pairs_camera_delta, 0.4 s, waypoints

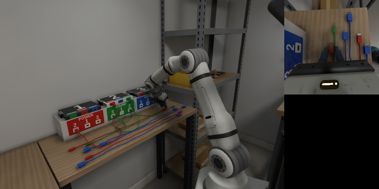R 150 79 1166, 41 69 60, 70 18 -69, 24. Camera 481, -5 -95 -31

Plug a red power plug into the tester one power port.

position x=-4 y=+13 z=+8 rotation rx=+0.1 ry=+0.2 rz=-0.1
